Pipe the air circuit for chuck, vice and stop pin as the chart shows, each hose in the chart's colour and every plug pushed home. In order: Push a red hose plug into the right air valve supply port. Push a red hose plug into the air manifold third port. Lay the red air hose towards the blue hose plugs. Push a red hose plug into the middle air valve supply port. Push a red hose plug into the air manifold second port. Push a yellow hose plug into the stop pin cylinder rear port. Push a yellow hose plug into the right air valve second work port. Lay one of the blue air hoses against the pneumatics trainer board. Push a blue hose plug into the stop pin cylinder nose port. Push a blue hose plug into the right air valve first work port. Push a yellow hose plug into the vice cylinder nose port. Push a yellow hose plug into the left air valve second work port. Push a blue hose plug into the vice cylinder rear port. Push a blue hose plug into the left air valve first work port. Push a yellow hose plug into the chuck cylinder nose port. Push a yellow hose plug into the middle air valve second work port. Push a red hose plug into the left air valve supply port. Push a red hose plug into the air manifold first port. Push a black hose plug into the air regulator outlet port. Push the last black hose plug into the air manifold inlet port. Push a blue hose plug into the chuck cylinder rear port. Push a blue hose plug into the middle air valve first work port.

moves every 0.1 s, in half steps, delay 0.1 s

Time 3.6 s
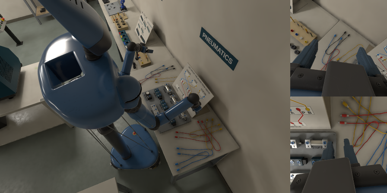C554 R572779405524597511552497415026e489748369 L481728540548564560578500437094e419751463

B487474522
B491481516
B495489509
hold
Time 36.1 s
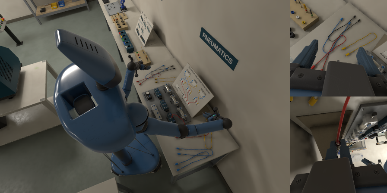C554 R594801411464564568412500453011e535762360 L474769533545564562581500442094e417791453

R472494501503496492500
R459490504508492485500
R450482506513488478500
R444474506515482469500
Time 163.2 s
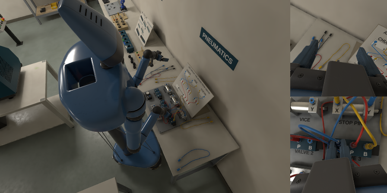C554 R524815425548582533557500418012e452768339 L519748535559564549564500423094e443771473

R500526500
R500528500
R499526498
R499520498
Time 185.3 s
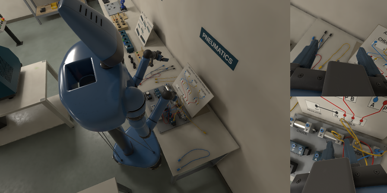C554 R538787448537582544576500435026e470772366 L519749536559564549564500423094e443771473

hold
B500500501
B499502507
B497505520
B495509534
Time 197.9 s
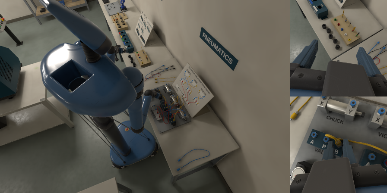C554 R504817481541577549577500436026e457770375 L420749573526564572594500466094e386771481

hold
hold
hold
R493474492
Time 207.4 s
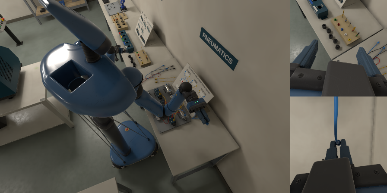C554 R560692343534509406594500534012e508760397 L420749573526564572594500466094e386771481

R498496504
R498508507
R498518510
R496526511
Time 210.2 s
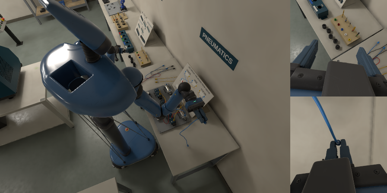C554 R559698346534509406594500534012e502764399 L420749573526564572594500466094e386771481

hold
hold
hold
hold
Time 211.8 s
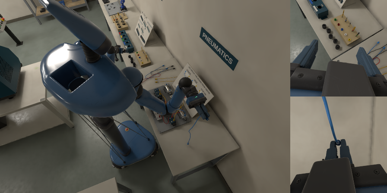C554 R560687346533509406594500534012e513757399 L420749573526564572594500466094e386771481

hold
hold
hold
hold
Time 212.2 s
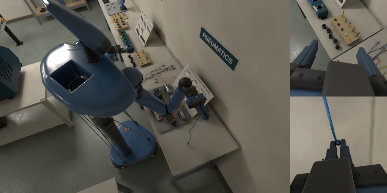C554 R560687346534509406594500534012e513757399 L420749573526564572594500466094e386771481

hold
hold
hold
R500500500
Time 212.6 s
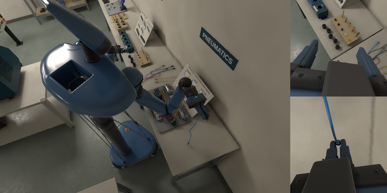C554 R560687346534509406594500534012e513757399 L420749573526564572594500466094e386771481

R500506500
R500514500
R500528500
R500540500
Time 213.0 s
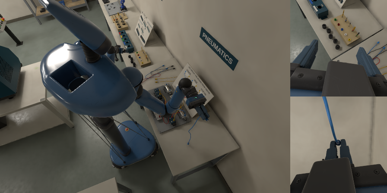C554 R560691346533509406594500534012e510759399 L420749573526564572594500466094e386771481

R498542501
R497536500
R499522498
hold
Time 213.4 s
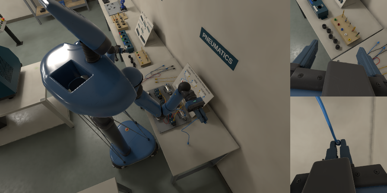C554 R559698346534509406594500534012e502764398 L420749573526564572594500466094e386771481

hold
hold
hold
hold
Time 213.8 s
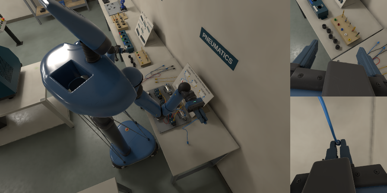C554 R560698346534509406594500534012e502764398 L420749573526564572594500466094e386771481

hold
hold
R499522517
R497548537503498497500
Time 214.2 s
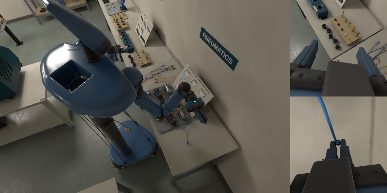C554 R559700348534509406594500534012e500764399 L420749573526564572594500466094e386771481

R501568557509496495500
R509580572515496493500
R521582580519494489500
R531578582525494486500
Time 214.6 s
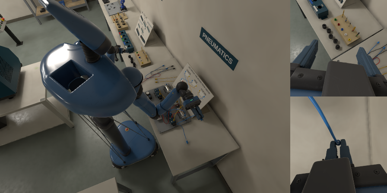C554 R561717363538516409592490537012e489768403 L420749573526564572594500466094e386771481

R542572585531492484500
R548568590537492482500
R553560592541492480500
R554554593546492479500
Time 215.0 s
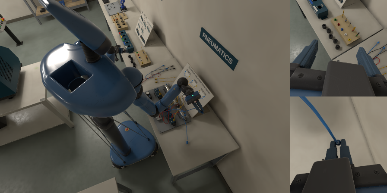C554 R571732383546533418588468536012e491767408 L420749573526564572594500466094e386771481

R551550596550494478500
R544548594551496480500
R537546592552498484500
R527546590554500486500
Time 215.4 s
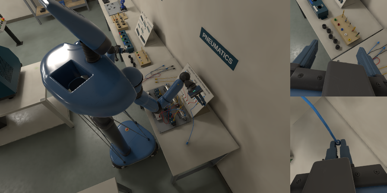C554 R581744404554554435581444521012e496764413 L420749573526564572594500466094e386771481

R516548592554502486500
R506548593555504487500
R494548592555506490500
R486548588554506493500
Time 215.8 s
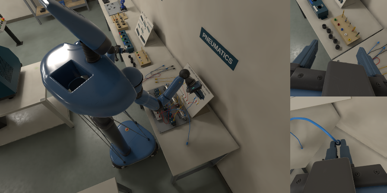C554 R582755425558571459575434492012e495764416 L420749573526564572594500466094e386771481

R476548589554506496500
R466548587554508498500
R454548584554510501500
R444550582555512503500
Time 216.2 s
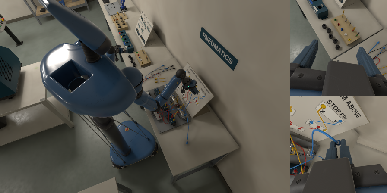C554 R574766444557581486573443462012e489766414 L420749573526564572594500466094e386771481

R433550579555512506500
R423548576553510510500
R418550570550510512500
R414554566547510512500
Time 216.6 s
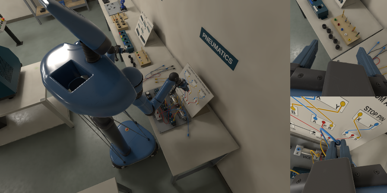C554 R557778461551585514571468437012e477770408 L420749573526564572594500466094e386771481

R416562559543510513500
R420570551537508513500
R432582540530506511500
R448590529523504509500
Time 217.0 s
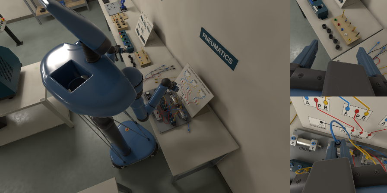C554 R540794472544583533568493427012e464772396 L420749573526564572594500466094e386771481

R471574515515502505500
R490550506
R497526503
hold
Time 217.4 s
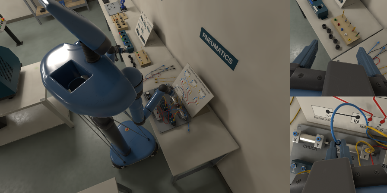C554 R536806474542582538567500426012e460772392 L420749573526564572594500466094e386771481

hold
hold
hold
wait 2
R500514500
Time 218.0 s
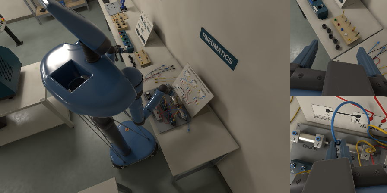C554 R536806474542582538567500426012e460772391 L420749573526564572594500466094e386771481

R500528500
R500528500
R500520500
R500516500
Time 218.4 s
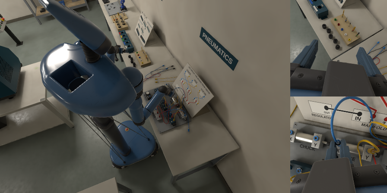C554 R536811474542582538567500426012e459772391 L420749573526564572594500466094e386771481

R500516500
R499516498
R502522499
R502526499
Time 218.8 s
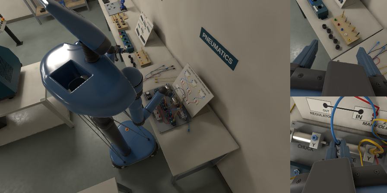C554 R536814474543581539567500426012e459772391 L419748573526564572594500466094e386771481

R502528499
R500528497
hold
hold
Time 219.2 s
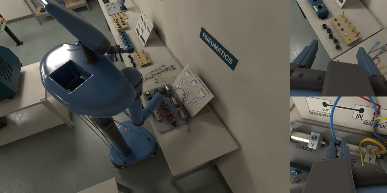C554 R536815474544580540567500426012e459772390 L419749573526564572594500466094e386771480

R500510497497500505514
R500502497
R499500498495500504500
hold
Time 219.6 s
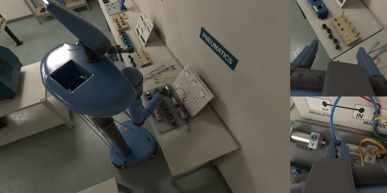C554 R536815474542582539567500426022e459772390 L420749573526564572594500466094e386771481

R500498500
hold
hold
hold
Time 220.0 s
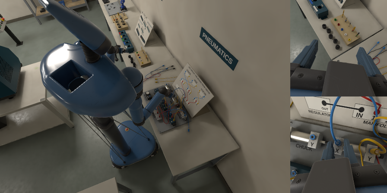C554 R535815474542582538567500426026e459772391 L420748573526564572594500466094e386771481

hold
R493474492500502500500
R487446482503506500500
R481422469506514500500
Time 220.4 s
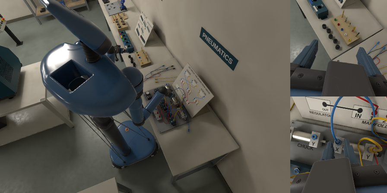C554 R534809472543582538566501425026e458772389 L420749573526564572594500466094e386771481

R482406457507522502500
R490404448510532502500
R500416439514542504500
R510434438518546506500
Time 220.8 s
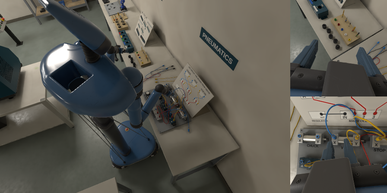C554 R532789461550580534546509412026e454771385 L420749573526564572594500466094e386771481

R518450438521548506500
R523462438522548507500
R523472438523548509500
R524480439522548510500
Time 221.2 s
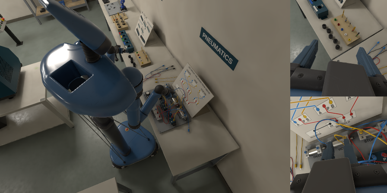C554 R537780447556578528511527404026e450771384 L420749573526564572594500466094e386771481

R526484438522548513500
R527488440522546513500
R526494438521546516500
R526500438520546520500
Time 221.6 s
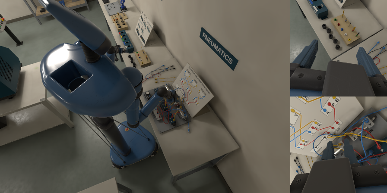C554 R543777433556580521473542413026e449771388 L420749573526564572594500466094e386771481

R526504438518546521500
R524510439517544523500
R524516439517544523500
R526524441512544524500
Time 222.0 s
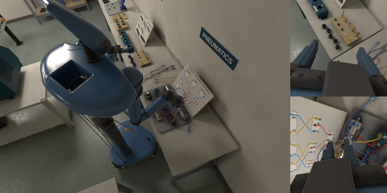C554 R548780420547587515438545435026e456772393 L420749573526564572594500466094e386771481

R526532441511544525500
R524540442511544528500
R523546444508544528500
R521554445505544527500
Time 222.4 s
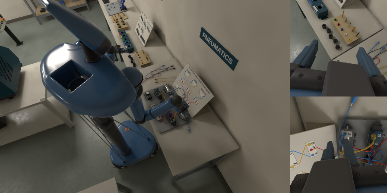C554 R554789407532594508413533464026e466772396 L420749573526564572594500466094e386771481

R523562446503544529500
R523572446503546529500
R521580448501544528500
R519586452498540525500
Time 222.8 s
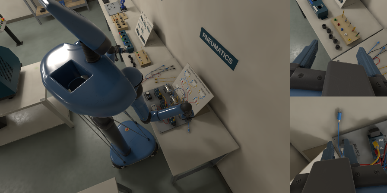C554 R559805395512599503401512498026e476771395 L420749573526564572594500466094e386771481

R517588459497536521500
R509572474498524513500
R504550486498512507500
R502524496
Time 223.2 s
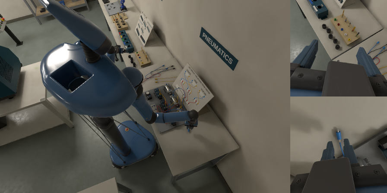C554 R562821389500600500401500517026e482770394 L420749573526564572594500466094e386771481

hold
hold
hold
R499518498500502500500
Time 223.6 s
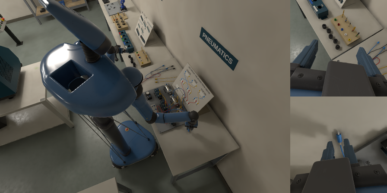C554 R562822389500600500401500517026e483770394 L420749573526564572594500466094e386771481

R499534498500506500500
R499534498
R500526500
R500518500
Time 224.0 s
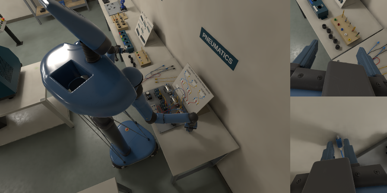C554 R562829388500600500402500520026e482770394 L420749573526564572594500466094e386771481

R500512500
R500506500
hold
hold
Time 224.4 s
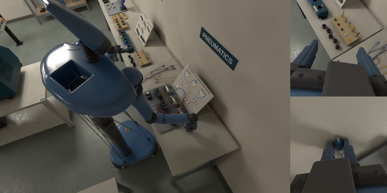C554 R562831388500600500402500520026e482770394 L420749573526564572594500466094e386771481

R500500500500500500474
hold
hold
hold
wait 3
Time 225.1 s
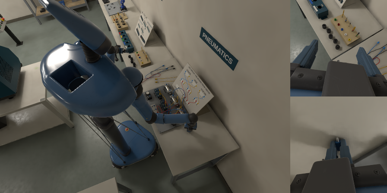C554 R562831388500600500402500520012e482770394 L420749573526564572594500466094e386771481

hold
R502478496500492500500
R506460492500484500500
R514468483500472500500
